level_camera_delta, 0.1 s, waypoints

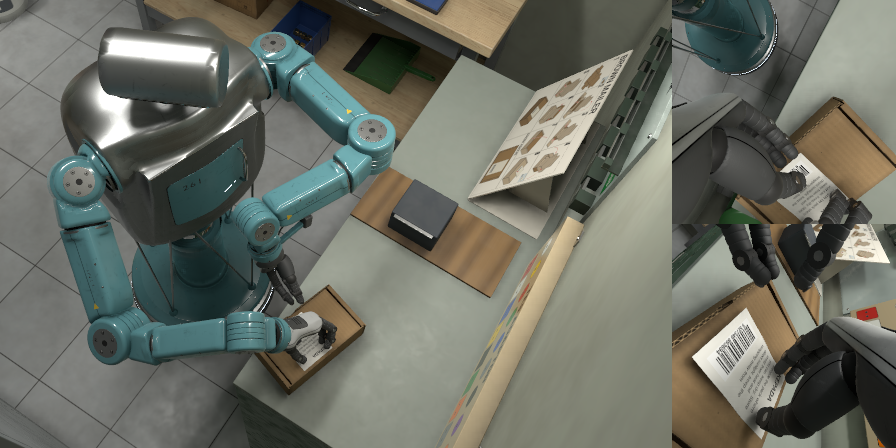R 52 1282 388, 28 92 -27, 75 -4 66, 40, tips 15 20 124, 21 74 125, 4 75 125. L 15 1237 485, 54 57 -63, 35 -82 -45, 16, tips 15 -32 124, 21 -62 126, 4 -63 126. Base. Camera 2209, 7 88 47, 100 -8 0

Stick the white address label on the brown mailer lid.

R483493520501500502501t504499500i500501501m500500500 L568466558500500500500t500500500i500499500m500501500 B500500500
